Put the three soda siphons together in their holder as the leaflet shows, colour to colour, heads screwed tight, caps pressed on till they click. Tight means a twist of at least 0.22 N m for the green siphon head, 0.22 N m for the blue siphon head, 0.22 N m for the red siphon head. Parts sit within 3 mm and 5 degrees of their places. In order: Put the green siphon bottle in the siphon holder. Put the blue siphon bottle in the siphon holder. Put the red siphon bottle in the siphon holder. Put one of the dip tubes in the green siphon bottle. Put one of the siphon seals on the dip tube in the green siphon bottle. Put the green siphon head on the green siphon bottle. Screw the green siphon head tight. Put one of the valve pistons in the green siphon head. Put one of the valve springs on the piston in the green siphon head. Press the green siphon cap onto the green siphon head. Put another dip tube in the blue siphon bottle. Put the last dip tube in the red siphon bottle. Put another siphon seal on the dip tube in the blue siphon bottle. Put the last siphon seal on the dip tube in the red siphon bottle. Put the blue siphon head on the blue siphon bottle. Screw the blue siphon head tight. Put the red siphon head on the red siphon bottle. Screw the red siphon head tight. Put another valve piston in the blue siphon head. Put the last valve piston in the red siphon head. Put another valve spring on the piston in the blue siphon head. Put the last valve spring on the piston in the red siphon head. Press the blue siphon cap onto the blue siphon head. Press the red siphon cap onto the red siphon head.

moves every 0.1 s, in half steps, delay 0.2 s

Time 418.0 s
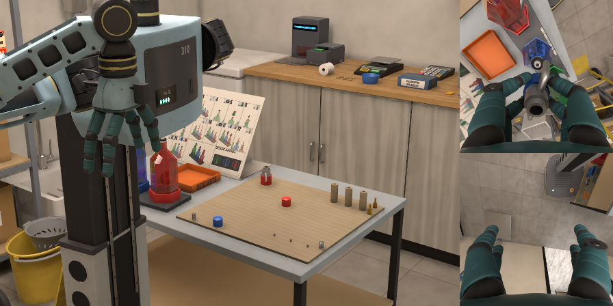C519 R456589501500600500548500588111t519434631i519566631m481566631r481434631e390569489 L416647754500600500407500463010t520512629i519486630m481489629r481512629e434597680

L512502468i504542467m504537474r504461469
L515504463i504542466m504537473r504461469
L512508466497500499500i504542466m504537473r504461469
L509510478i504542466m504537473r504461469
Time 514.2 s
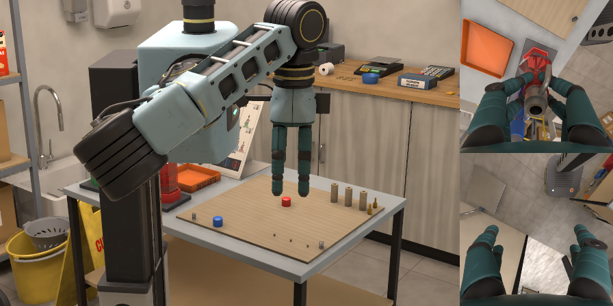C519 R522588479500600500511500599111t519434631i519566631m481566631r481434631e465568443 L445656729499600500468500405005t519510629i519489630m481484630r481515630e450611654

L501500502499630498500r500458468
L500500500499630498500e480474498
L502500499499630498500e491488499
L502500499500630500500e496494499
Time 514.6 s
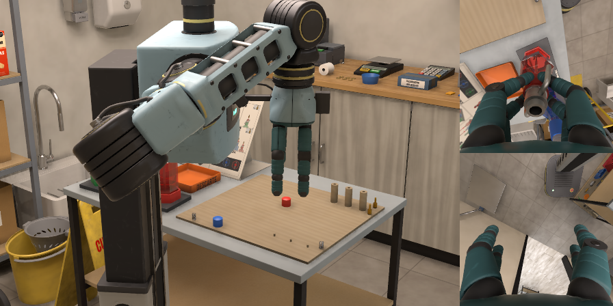C519 R522588479500600500511500599111t519434631i519566631m481566631r481434631e465568443 L445656729500600500412500452002t520508628i519489629m481484630r481515630e445606653

L502500499500630500500t497486490m500540470e501500502
L500500500500630500500
L502500499500630500500e501500502
L501500502500630500500
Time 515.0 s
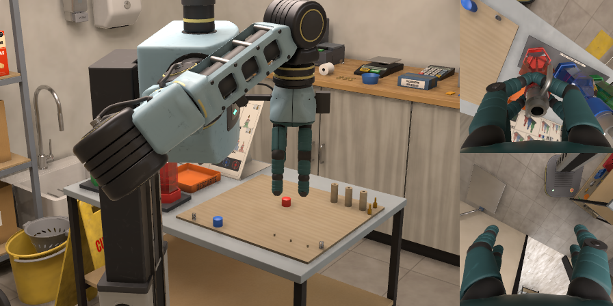C519 R522588479500600500511500599111t519434631i519566631m481566631r481434631e465568443 L445656729500600500406500534000t521499625i519491629m481486630r481517630e444604653

L503500501500626500500e494492502
L503500501501604502500
L503500501501576502500
L503500501501544502500
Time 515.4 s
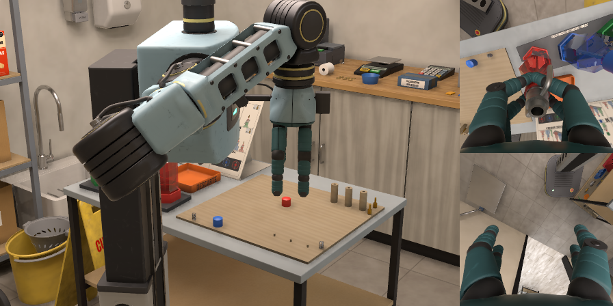C519 R522588479500600500511500599111t519434631i519566631m481566631r481434631e465568443 L445656729501600500451501587000t521499624i519491629m481486630r481517630e443603653

L501500502
Lt497488492
hold
hold
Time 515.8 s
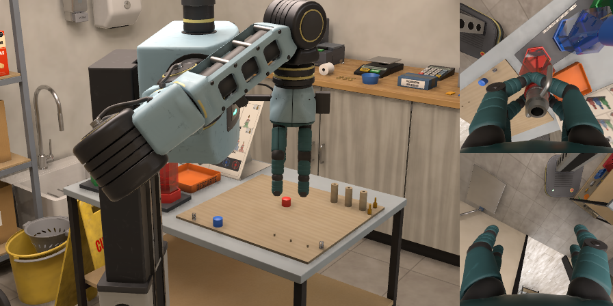C519 R522588479500600500511500599111t519434631i519566631m481566631r481434631e465568443 L445656729501600500469501595000t521498624i519491629m481486630r481517630e442601653

Lt499494496i500521488m500523488r500474488
Lt499500500i500499500m500501500r500499500
Lt500502500i500498500m500498500r500502500
Lt499504500i500497500m500496500r500504500
Lt499517503i500490500m500490500r500510500
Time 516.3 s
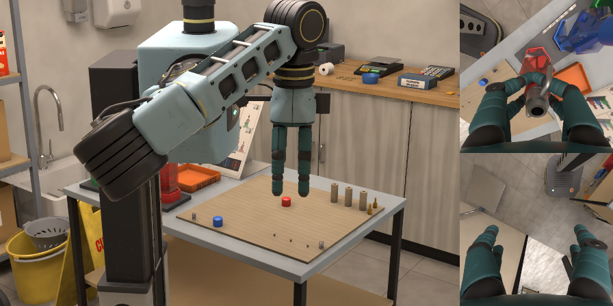C519 R522588479500600500511500599111t519434631i519566631m481566631r481434631e465568443 L445656729501600500469500595000t522499625i519488629m481484630r481519631e442601653

Lt499526505i500485501m500486500r500512499
Lt499530506m500490500r500511499
Lt497529505i500493501m500498500
Lt497519503m500502501r500502500
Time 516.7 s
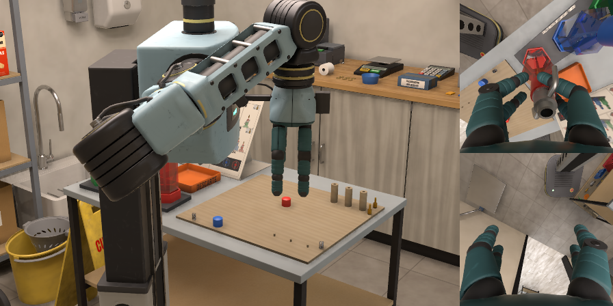C519 R522588479500600500511500599111t519434631i519566631m481566631r481434631e465568443 L445656729500600500469500595019t521514627i519479630m481474630r481531631e442601653

Lt498500501i500499501r500494501
Lt500492501r500492501
Lt500490500
hold
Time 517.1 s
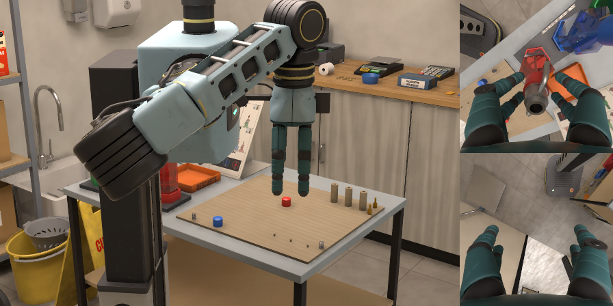C519 R522588480500600500511500599111t519434631i519566631m481566631r481434631e465568443 L445656729500600500468500595044t518534631i519474631m481474631r481532631e442601653

hold
L502486499
L502460499
L502438499
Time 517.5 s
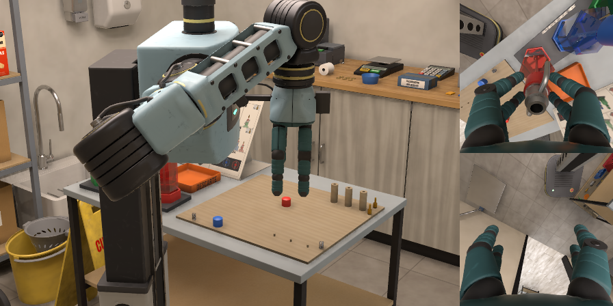C519 R522588480500600500511500599111t519434631i519566631m481566631r481434631e465568443 L445656729500600500468500595037t518526631i519474631m481474631r481526631e442601653

L502432499
L502446499500492500500
L500468500500478500500
L501488502497450499500
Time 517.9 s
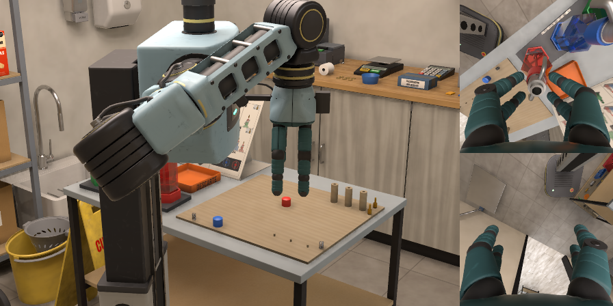C519 R522588479500600500511500599111t519434631i519566631m481566631r481434631e465568443 L445647729500600500468500595036t518526631i519474631m481474631r481526631e440599653

L500498500497414499500e515520505
L503500501500386500500
L502500499500372500500
L502500499500368500500
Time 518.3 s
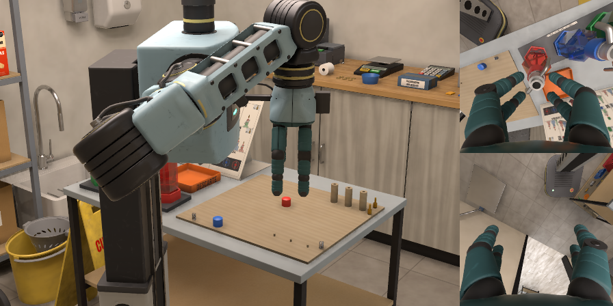C519 R522588480500600500511500599111t519434631i519566631m481566631r481434631e465568443 L445644729501600500433501574036t518526631i519474631m481474631r481526631e441600654

L502500499498366501500
L502500499498366501500e529534509
L502500499498366501500
L502502499500366500500
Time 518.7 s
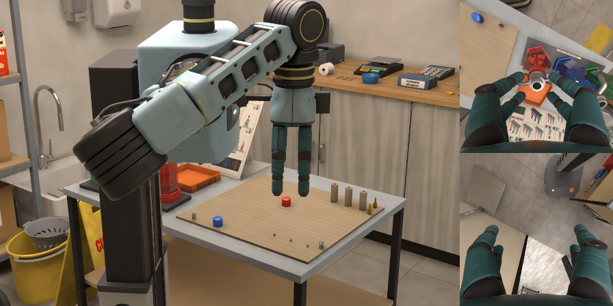C519 R522588479500600500511500599111t519434631i519566631m481566631r481434631e465568443 L445644729500600500400500507036t518526631i519474631m481474631r481526631e445605654

L502502499501366502500
L502500499500366500500
L502500499498366501500e525520510
L503500501498380501500
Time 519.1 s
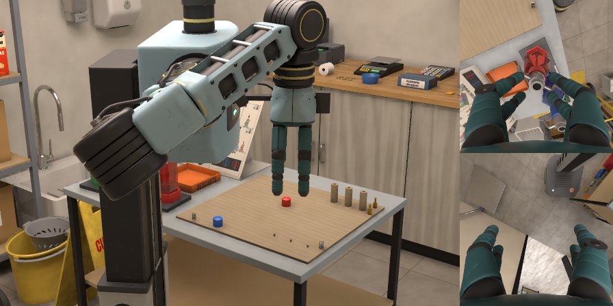C519 R522588480500600500511500599111t519434631i519566631m481566631r481434631e465568443 L445645729500600500424500435036t518526631i519474631m481474631r481526631e450610656

L502500499498406501500e510506505
L501506502500440500500e497498497
L500520500
L500538500500488500500
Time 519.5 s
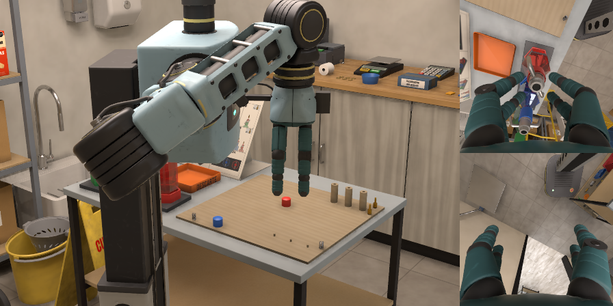C519 R522588480500600500511500599111t519434631i519566631m481566631r481434631e465568443 L446645729500600500473500404036t518526631i519474631m481474631r481526631e452612657

L501554497
L502556499
L502546499
L502528499
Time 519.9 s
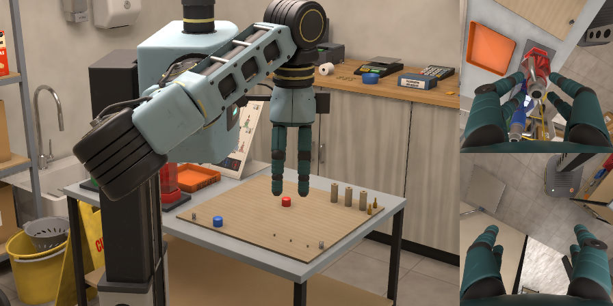C519 R522588479500600500511500599111t519434631i519566631m481566631r481434631e465568443 L445651729501600499478499402036t518526631i519474631m481474631r481526631e452613656

L500514500
hold
hold
hold
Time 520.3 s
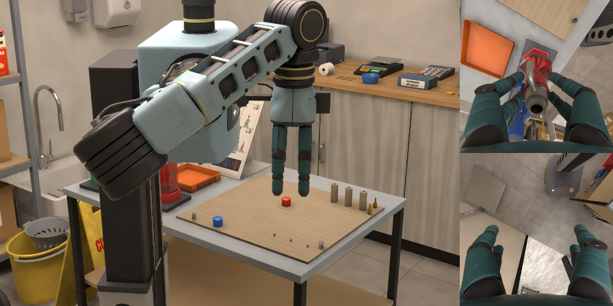C519 R522588480500600500511500599111t519434631i519566631m481566631r481434631e465568443 L445656729501600499478499402036t518526631i519474631m481474631r481526631e453614655

Lt500495500i500505500m500505500r500495500
hold
Lt500495500i500505500m500505500r500495500
Lt500495500i500505500m500505500r500495500
Lt500495500i500505500m500505500r500495500
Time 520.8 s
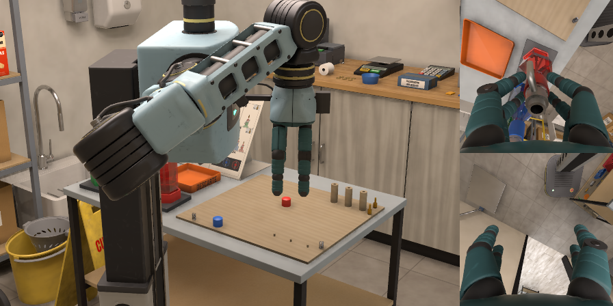C519 R522588480500600500511500599111t519434631i519566631m481566631r481434631e465568443 L445656729501600500478500402027t518522631i519478631m481478631r481522631e453614655

Lt500495500i500505500m500505500r500495500
Lt500495500i500505500m500501500r500499500
Lt500499500i500505500
Lt500499500i500501500m500504499r500496499
